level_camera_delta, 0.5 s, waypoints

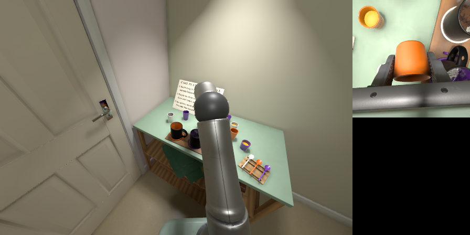R 220 505 613, 35 94 -7, -20 0 -98, 51. Camera 668, 0 63 78, 100 0 0

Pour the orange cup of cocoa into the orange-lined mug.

R620519505512523536490
